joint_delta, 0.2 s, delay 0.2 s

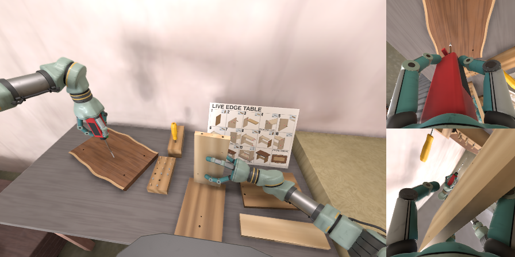R joints 37 35 -62 86 -36 39 -28, 514 -8 1013, 25 97 0, -97 25 0, 93, tips 0 -32 148, 57 33 146, -57 33 146. L joints 105 58 -109 79 -114 103 -12, 531 446 1115, 1 0 -100, 100 0 1, 40, tips 0 25 145, 24 -14 146, -26 -15 146. Torso joints 497. Base. Head 8 41. Camera 110 13 1540, 75 10 -66, 13 -99 0

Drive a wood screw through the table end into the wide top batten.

R500500501500500499500492t500549467i504500503m494500502 L501501500501500501500485t500474487i453518466m547519464 B500500500 E501500
